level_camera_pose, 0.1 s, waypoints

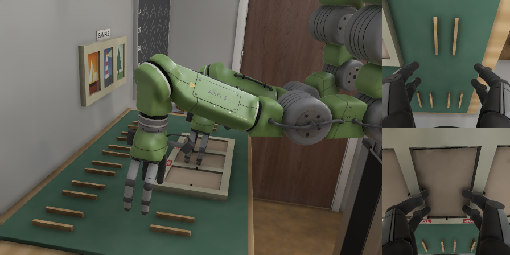R 45 447 962, -14 99 3, -17 1 -99, 64, tips 18 -42 146, 18 38 146, -18 42 147, -18 -42 146. L -73 393 641, -7 100 1, -15 0 -99, 108, tips 18 62 147, 18 -61 147, -18 -62 147, -18 62 147. Base. Camera 489, 2 35 94, 100 -7 0
R511612490486599503483501401064t500500500i500500500m500500500r500500500 L482598410493600501485500401108t500500500i500500500m500500500r500500500 B500500500

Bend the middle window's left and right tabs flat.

R511613490486599503482500402074t500498500i500509501r500499500 L482598410494600501485500401107 B501500500
